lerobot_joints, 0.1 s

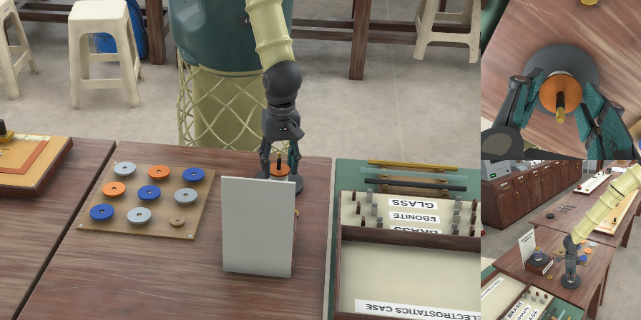R joints 135 -11 10 98 2 -36 14, 756 -41 64, 0 0 -100, 0 -100 0, 53. Torso joints 630. Base. Camera 1991 -374 935, -82 16 -56, 19 98 0
{"j1.pos": 135.2, "j2.pos": -11.3, "j3.pos": 9.7, "j4.pos": 98.2, "j5.pos": 1.5, "j6.pos": -35.9, "j7.pos": 13.6, "grip.pos": 47, "t1.pos": 630.0, "forward.pos": 0.0, "left.pos": 0.0, "turn_left.pos": 0.0}

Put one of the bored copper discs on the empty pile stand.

{"j1.pos": 134.2, "j2.pos": -11.5, "j3.pos": 9.6, "j4.pos": 98.3, "j5.pos": 1.5, "j6.pos": -34.8, "j7.pos": 13.6, "grip.pos": 40, "t1.pos": 630.1, "forward.pos": 0.0, "left.pos": 0.0, "turn_left.pos": 0.0}
